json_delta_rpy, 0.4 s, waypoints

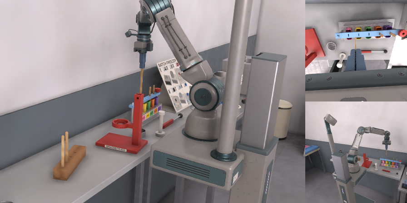R 511 -283 291, -1 0 -100, 9 -100 0, 1. Base. Camera -437 1356 701, 45 -84 -30, -87 -49 7

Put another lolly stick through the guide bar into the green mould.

{"arm": {"position": {"x": 4.8, "y": -56.5, "z": -29.3}, "rotation": {"roll": -0.1, "pitch": -0.4, "yaw": -1.6}, "grip": 0.00}}
